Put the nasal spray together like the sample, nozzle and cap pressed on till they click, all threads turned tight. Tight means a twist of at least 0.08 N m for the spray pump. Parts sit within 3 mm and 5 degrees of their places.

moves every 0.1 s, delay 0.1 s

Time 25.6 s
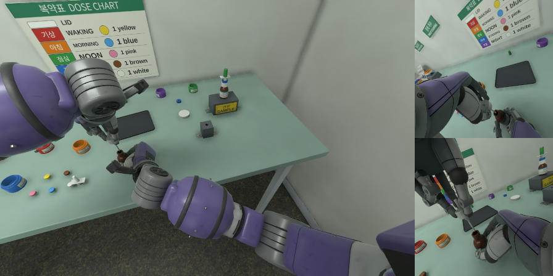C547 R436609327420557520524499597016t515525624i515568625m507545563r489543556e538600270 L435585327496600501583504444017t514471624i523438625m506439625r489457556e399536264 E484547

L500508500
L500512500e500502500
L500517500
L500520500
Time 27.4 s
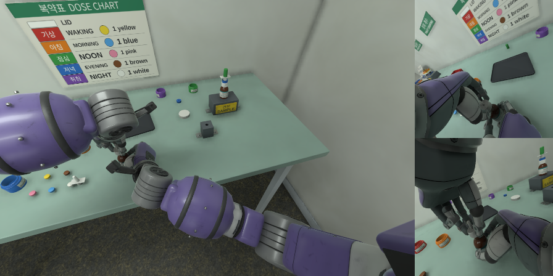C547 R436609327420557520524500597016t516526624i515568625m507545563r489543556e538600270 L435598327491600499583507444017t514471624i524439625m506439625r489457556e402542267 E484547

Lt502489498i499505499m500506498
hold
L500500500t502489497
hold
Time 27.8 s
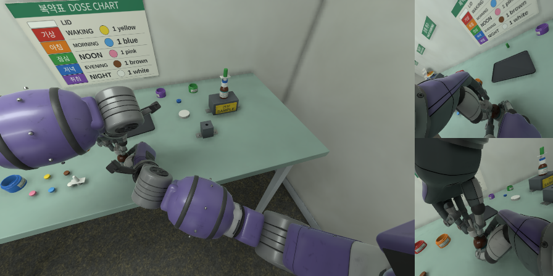C547 R436609327420557520524499597016t516525624i515568625m507545563r489543556e538600270 L435597328489599497583507444017t515471624i524438626m506439625r489457556e403541267 E484547

L500500500501500499500
L499500500502499497500
L498501500502496497500
L499502500501493499500e504500503
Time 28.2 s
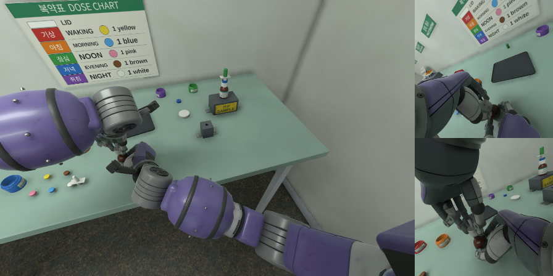C547 R436609327420557520524499597016t516525624i515568625m507545563r489543556e538600270 L435597328492600499584506446017t516471624i524438626m506439625r489457556e402542267 E484547

L500503500500490500500
L500503500500488500500
L501504499500488500500e509499509
L500503500500489501500e509492510
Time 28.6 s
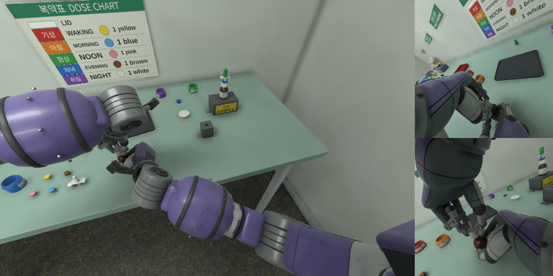C547 R436610327420557520524499597016t516525624i515568625m507545563r489543556e538600270 L435599327493600498592506460017t516471624i524438626m506439625r489457556e406542269 E484547

L500502500500489501500t500489497
L500501500500490500500e507494506
hold
hold
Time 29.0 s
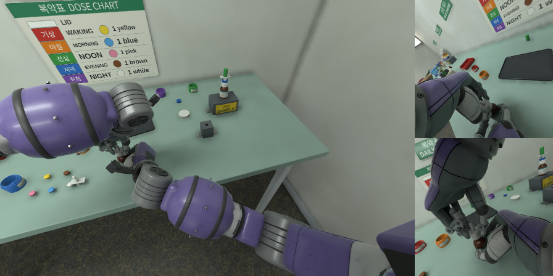C547 R436609327420557520524499597016t515525624i515568625m507545563r489543556e538600270 L435599328493600497596506472017t515471624i523438626m506439625r489457556e408540272 E484547

hold
hold
L499501500501506496500t501486496i499507498m500507497e491492494
L498502500502516492500t501483495i499508497m499509496e480487485
L498501500502531493500i499509497
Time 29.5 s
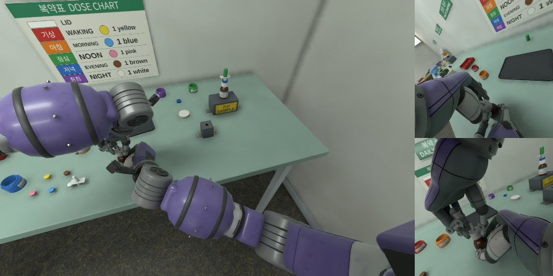C547 R436609327420557520524500597016t515525624i515568625m507545563r489543556e538600270 L435600328496600498594503467017t515471624i524438626m506439625r489457556e404537269 E484547

L500501500501544497500t501481494
L500501500500552499500t502479493i498510497m500510496
L500501500500553500500t502476491i498511496m500511495
L500501500500552500500t502475491
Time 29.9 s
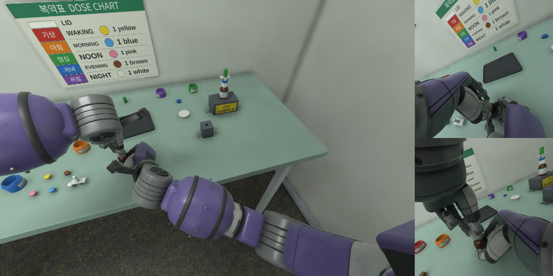C547 R437610327420557520524500597016t515525624i515568625m507545563r489543556e538600270 L435600328500600499563500423016t515471624i524439625m505439625r489457556e395535260 E484547

L501501500500552499500i498512496e480492470
L501501500500548499500
L500501500500544499500
L500501500500540499500
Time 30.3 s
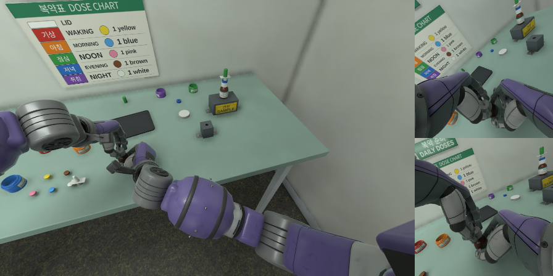C547 R437610327420557520524500597016t515525624i515568625m507545563r489543556e538600270 L435600328499600499488499401016t515470624i524439625m505440624r489457556e386532247 E484547

L500501500500538499500
L500501501500536500500
L500501501500536500500e504505507
L500501500500537500500
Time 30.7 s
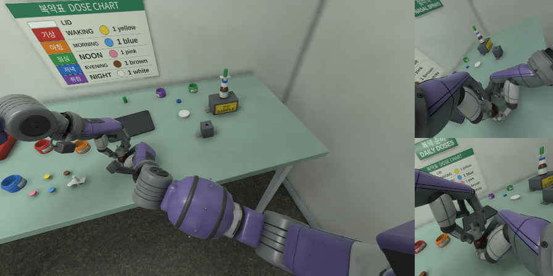C547 R436610327420557520524500597016t516525624i515568625m507545563r489543556e538600270 L435600328500600500438499421016t515470624i524439625m505440624r489457556e386532247 E484547

L501501500500539500500
L501501499500544500500e516514524
L501501499500550500500
L501501499499553500500
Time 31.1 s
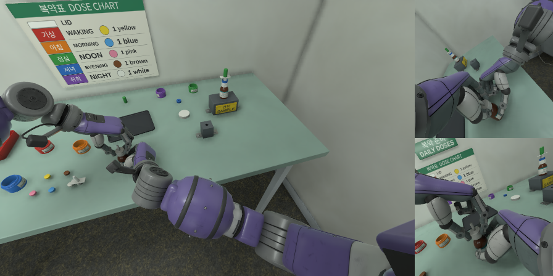C547 R436610327420557520524499597016t516525624i515568625m507545563r489543556e538600270 L435600328500600500405500469016t515470624i524439625m505439624r489457556e392537256 E484547

Rt500516496i503483495 L501501499499554500500e538507542
L501501499499553500500
L500501499500553501500
L500501499500554501500e550498536
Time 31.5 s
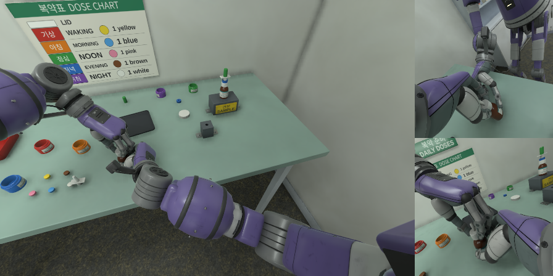C547 R436609327420557520524499597016t515525624i515568625m507545563r489543556e538600270 L435600327501600500406501534016t515470624i524439625m505440624r489457556e404539269 E484547

L500501499499554501500
L500500499499554502500
L500500499500553502500
L499500500500539502500
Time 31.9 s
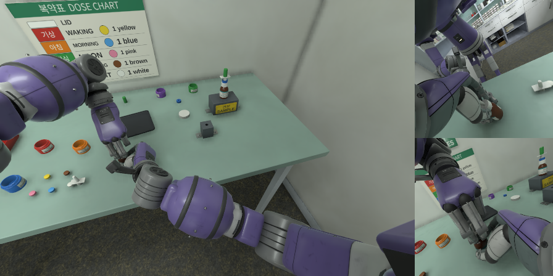C547 R436609327420557520524499597016t515525624i515568625m507545563r489543556e538600270 L435600327501600500456500590016t515470624i524439625m505439624r489457556e423539281 E484547

L499500500499518502500t500476491
hold
Lt500480494i499510497m500509497
L500501500500500500500t500485496i499508498m500507498
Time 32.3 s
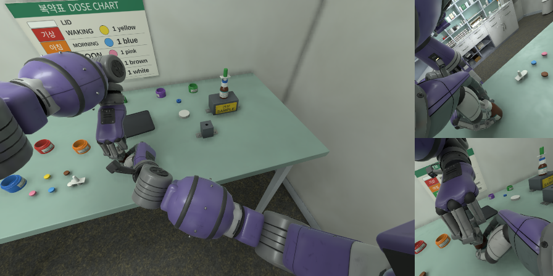C547 R436609327420557520524499597016t514525624i515568625m507545563r489543556e538600270 L435600327500600499489501599016t514470624i524439625m505439625r489457556e428538283 E484547

L500500500t500493498i499503499m500503499
L500500500500498500500t501500500i499500500m500500499
L500500500500497500500t500501500i500499500
L500500500501496500500t500501500i500499500m500499500
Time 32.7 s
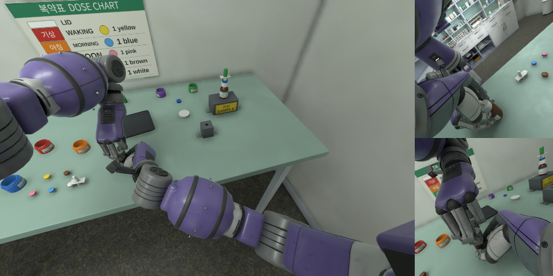C547 R436609327420557520524499597016t514525624i515568625m507545563r489543556e538600270 L435600327500600499487501599019t514472624i524438626m506438625r489457556e428538283 E484547

L500500500501481500500t500501500i500498500m500498500e492498498
L500499500500461500500t500503500i500496500m500496500
Rt503516496 L500499500500449500500t500504500i500496500
L500500500500446500500t500502500
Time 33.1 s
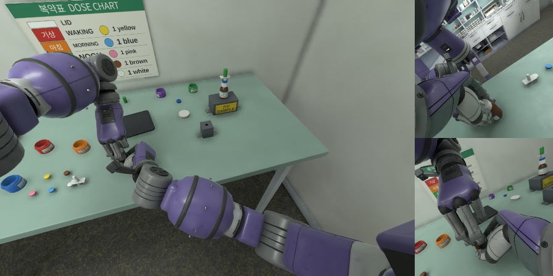C547 R436609327420557520524500597016t514525624i515568625m507545563r489543556e538600270 L435600327500600500451500587024t514474624i524434626m506435625r489457556e420539279 E484547

L500499501500445500500i500498500m500498500r500502505e451500470
L500499501500445500500t501499500r501501505
L500499500500445499500r501500506
L500499500501444499500r500501505e456495456
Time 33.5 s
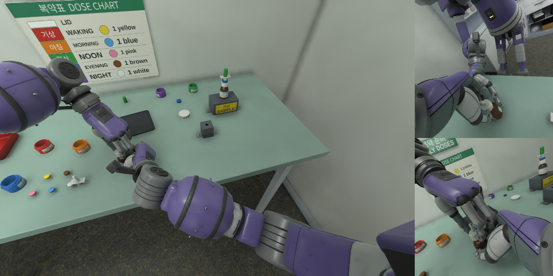C547 R436609327420557520524500597017t516525624i515568625m507545563r489543556e538600270 L435600328499600499404499528028t515475624i524432626m506432625r490459560e401539266 E484547

L500500500501444499500m501500501r500501505
L500499500501446500500r500501503
L500500500501451500500e479480471
L500499500501459499500
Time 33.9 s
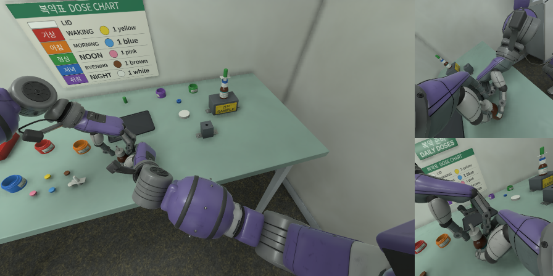C547 R436610327420557520524500597017t516525624i515568625m507545563r489543556e539601270 L435600328499600499413498451028t515475624i524432626m506432626r490460566e388534251 E484547

L500500500501464499500
L501500500500466500500e497478494
L501499500500468500500e501477500
L501500500500468499500
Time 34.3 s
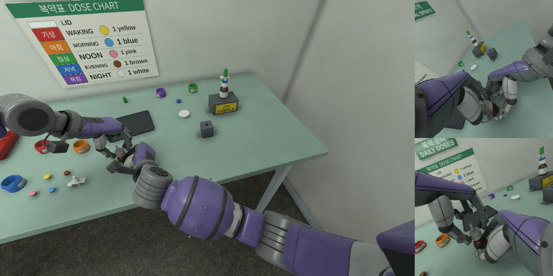C547 R437609327420557520524499597017t516525624i515568625m507545563r489543556e539601270 L435600328499600499449499414028t515475624i524432626m507432626r490460566e387524248 E484547

L500500500500467499500
L499500500500462500500
L499499501501455501500e508507514
L500500501501450501500
